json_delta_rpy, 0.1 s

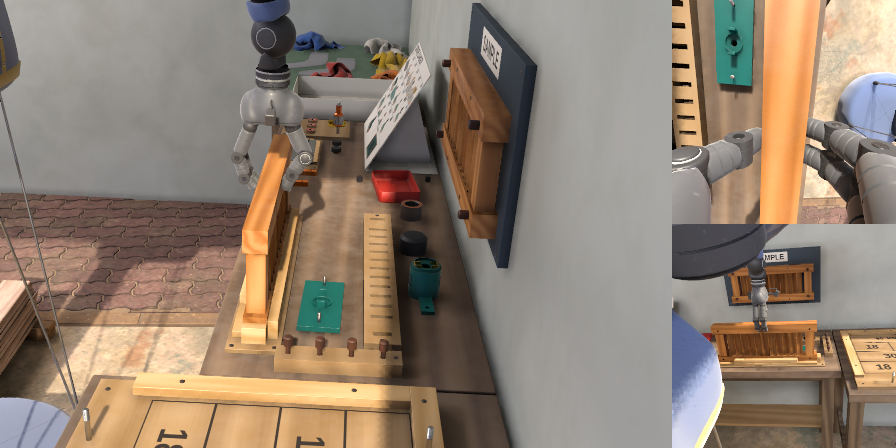R 739 -133 180, -1 0 -100, -100 -2 1, 33, tips 0 -29 176, 15 26 178, -15 26 178. Base. Camera 909 -1468 698, -3 91 -41, 100 5 4

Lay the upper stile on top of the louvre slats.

{"arm": {"position": {"x": -0.2, "y": -0.1, "z": -1.9}, "grip": 0.12}}
